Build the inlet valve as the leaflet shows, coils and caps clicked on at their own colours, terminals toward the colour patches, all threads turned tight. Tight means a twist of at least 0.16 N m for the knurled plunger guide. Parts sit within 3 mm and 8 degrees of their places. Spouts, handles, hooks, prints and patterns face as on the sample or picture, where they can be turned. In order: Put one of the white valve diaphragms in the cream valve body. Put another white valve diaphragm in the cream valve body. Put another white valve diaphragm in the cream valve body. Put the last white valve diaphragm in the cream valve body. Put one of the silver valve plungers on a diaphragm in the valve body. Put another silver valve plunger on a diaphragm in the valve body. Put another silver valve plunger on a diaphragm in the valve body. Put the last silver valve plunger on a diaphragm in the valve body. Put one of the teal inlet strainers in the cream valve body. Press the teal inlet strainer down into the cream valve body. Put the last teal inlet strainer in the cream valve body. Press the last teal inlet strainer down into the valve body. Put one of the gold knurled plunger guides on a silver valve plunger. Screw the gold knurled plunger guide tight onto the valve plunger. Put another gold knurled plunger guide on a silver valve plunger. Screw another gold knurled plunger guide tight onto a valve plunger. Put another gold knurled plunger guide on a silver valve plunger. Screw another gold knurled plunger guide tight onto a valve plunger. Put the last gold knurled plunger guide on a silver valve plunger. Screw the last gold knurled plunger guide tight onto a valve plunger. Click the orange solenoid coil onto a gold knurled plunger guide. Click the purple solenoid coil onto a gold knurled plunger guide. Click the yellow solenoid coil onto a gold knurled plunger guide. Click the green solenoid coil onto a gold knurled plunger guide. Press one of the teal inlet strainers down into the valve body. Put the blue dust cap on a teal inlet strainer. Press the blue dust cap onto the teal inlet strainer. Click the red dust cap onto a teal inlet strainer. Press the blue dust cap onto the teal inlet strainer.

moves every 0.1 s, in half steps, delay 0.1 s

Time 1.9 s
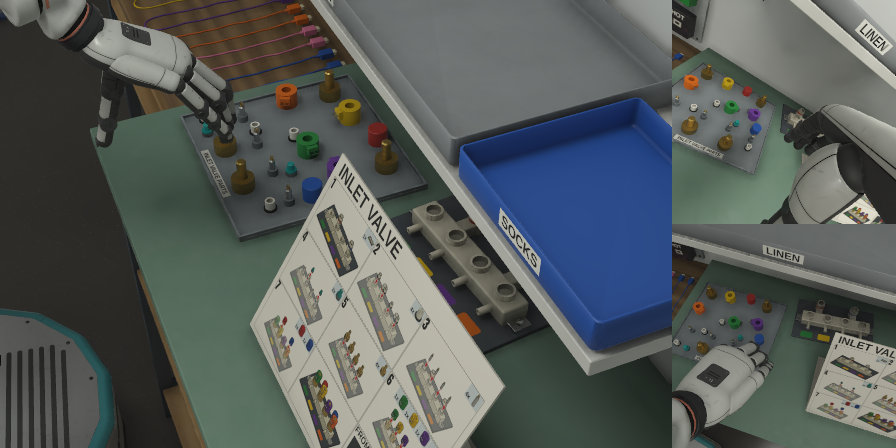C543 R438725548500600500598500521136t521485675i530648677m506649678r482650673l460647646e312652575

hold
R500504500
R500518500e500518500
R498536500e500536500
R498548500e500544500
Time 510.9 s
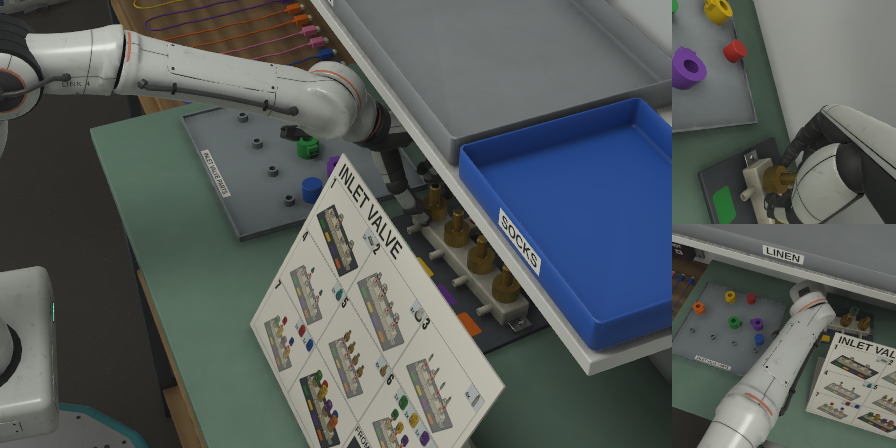C543 R534767552537591479555498584025t521534676i521599678m509562606r486558593l470556584e400678516

Rt500505500i500494500m499500500
R500502496500498500500i500494499
Rt500504500i500494499
R500502498502512502500t500499500i501495500
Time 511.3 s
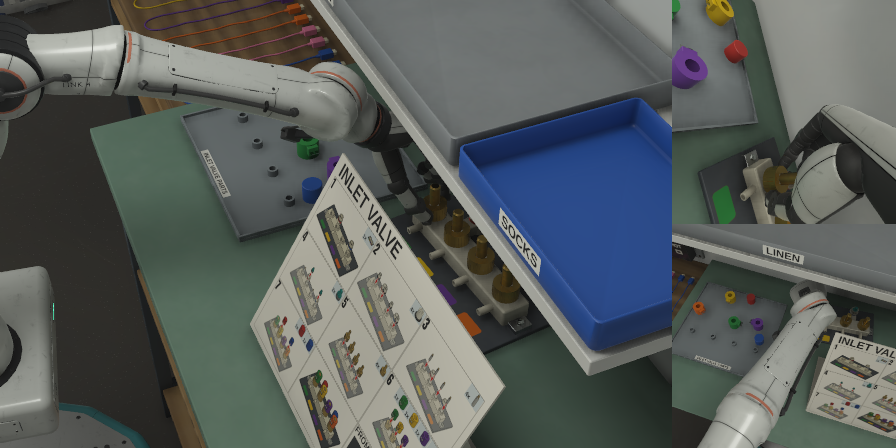C543 R535767552537590479553498585019t521538677i522594678m508562605r486558593l470556584e400678516

R500502498502526502500
R500502500500532500500t501507499i500496499m500500499r500500499l501500499
R500502500498534498500t501514497i500489496m501500496r500500496l501500496
R500502500498534500500t502519495i502483494m501500495
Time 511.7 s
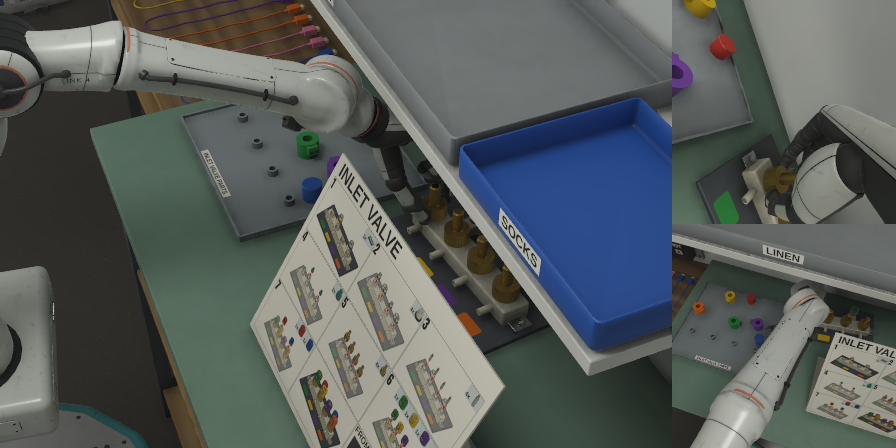C543 R535767552532591474566498575017t521538677i523592678m508562605r486558593l470556584e399677517

R500502500500532500500i502483495m501500495r500500496l501501496
R502500500500532498500t502517496i502482495m500500496r500500496l501501496
R502500500498536498500m500500496r500500496
R504500500498542498500m500500496r499501496l500501497
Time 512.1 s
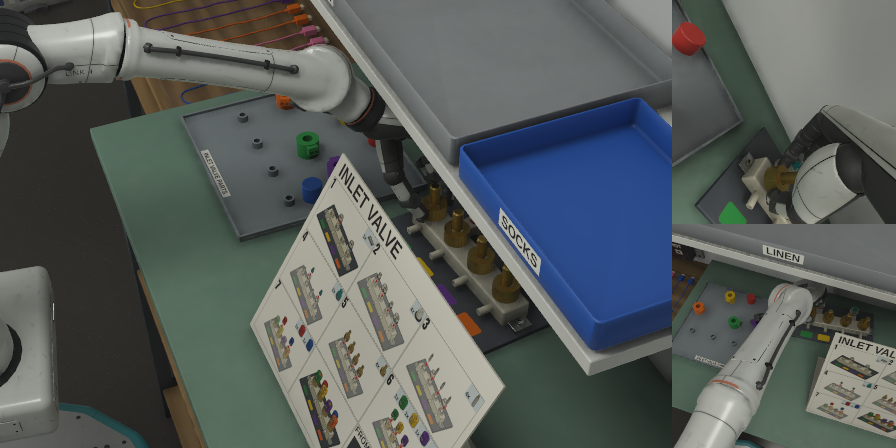C543 R535767552525591467583498556015t521541676i522591678m509563599r486557588l471557579e399678521

R504500500498550498500m500500496r499501496l500501497
R506500500498554498500m500500496r500501496l500501497
R506500500498562498500m500500496r500501496l500501497
R508500498496572500500
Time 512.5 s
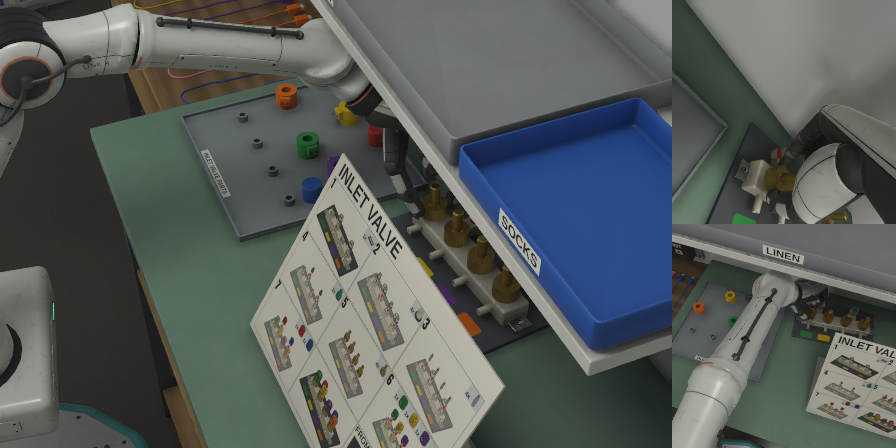C543 R535767552512591460597498524015t520540676i522591678m509563593r486558583l470558575e404682527

R508498498496570500500t503518495m500501497r499502498l500501499
R506498496496562498500
R506498496496558498500
R506500496498552500500
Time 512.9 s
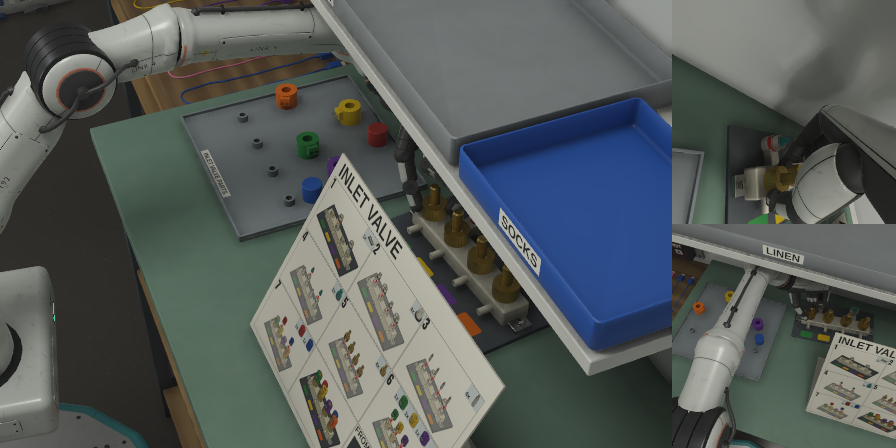C543 R535767552491591459597497474016t521540676i522590678m509564589r486560580l469559573e416694536

R504498496498544500500
R502498496498536500500
R500500496498518500500
hold
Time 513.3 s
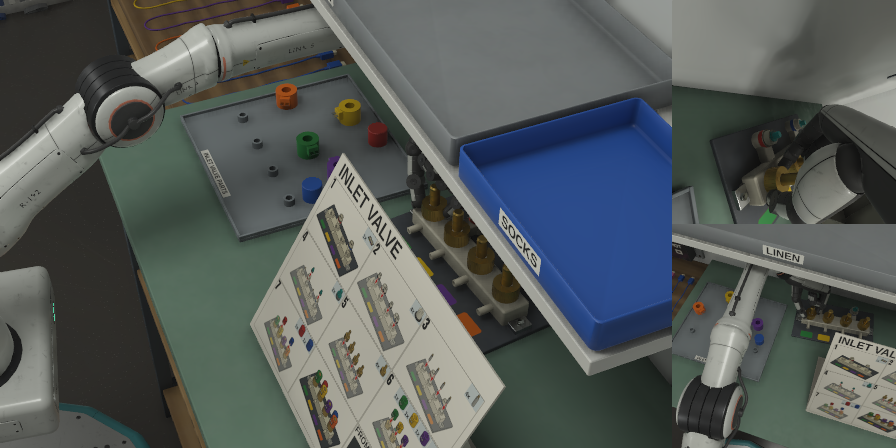C543 R536767552478591464582497443016t520539676i522590678m509564589r486560580l469559573e427712543

hold
R498498498498502500500t502517496i502485496r500501499
R498498498498500500500t501508498i501493498r500501500
R498498498500486500500t500499500i500500499r500499500
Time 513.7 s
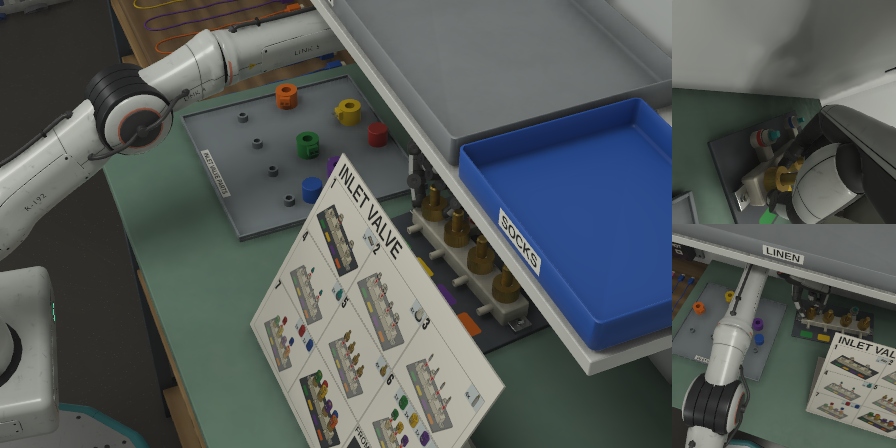C543 R536767552477591464581497441016t520540676i521591678m509564589r486560580l469559572e429715544

R496498498500472500500t500499500i500501500r500499500
R496498498500460500500t500499500i500501500
R494498500502450500500t500498500i500502500
R492498500502446498500t500497500i500504500
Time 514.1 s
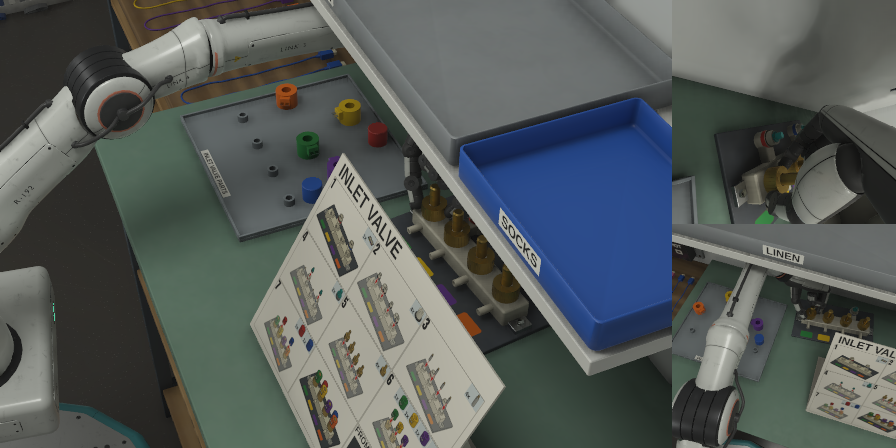C543 R536767552483590459590497457019t520537676i521592678m509564589r486559580l469559573e422703541

R490496498504440498500t500497500
R490498498504430500500
R490496498504428500500t501500500i500502500m500499506r500500504l501498503
R490496498504436498500m500499508r500499505l501496505
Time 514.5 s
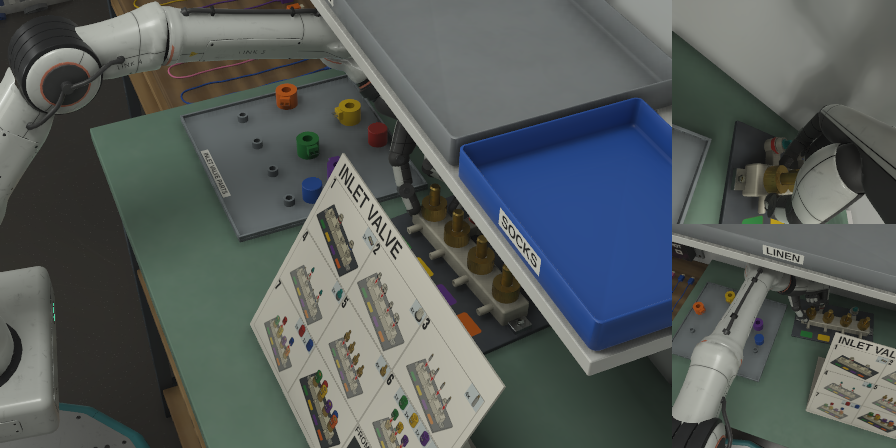C543 R535767552505590456600499509025t520534676i521596678m509564589r486559580l469559573e406684529

R492496496506440498500i500502500m500500508r500496506l501498507
R494498496504446500500m500501506r500498508
R496498494504456500500m499501505l500500503
R496498496504464500500r500501505l500500502
